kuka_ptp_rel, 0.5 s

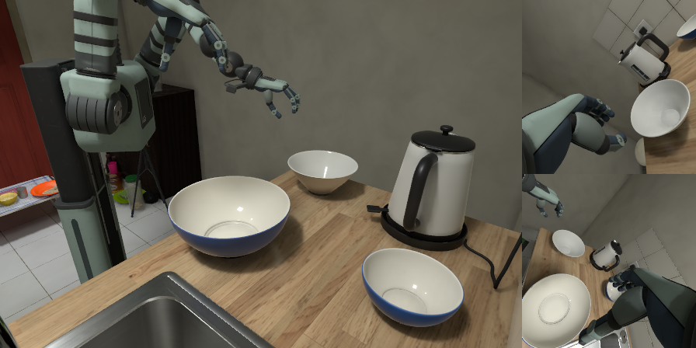R joints 170 -10 -83 101 -82 -41 -1, 327 -399 371, 0 0 -100, 100 0 0, 81, tips 13 -10 103, 18 89 104, 3 90 105, -11 90 102. L joints 145 -5 54 103 41 15 2, 537 -88 203, 38 -10 -92, -87 29 -39, 34, tips 13 -19 104, 18 -64 105, 3 -67 105, -10 -66 102. Torso joints 731. Camera 398 -987 443, 7 90 -43, 100 -8 0

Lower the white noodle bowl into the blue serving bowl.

R: PTP_REL {A1 0.03, A2 -0.01, A3 0.06, A4 -0.11, A5 -0.03, A6 -0.04, A7 0.14}
L: PTP_REL {A1 -7.64, A2 -6.09, A3 -5.70, A4 7.09, A5 -8.99, A6 30.77, A7 -5.20}
L: GRIP(37.7)
L: SET_thumb({thumb_x -0.5, thumb_y -1.4, thumb_z -0.6})
L: SET_index({index_x 0.0, index_y 1.0, index_z 0.6})
L: SET_middle({middle_x 0.0, middle_y 1.9, middle_z -0.5})
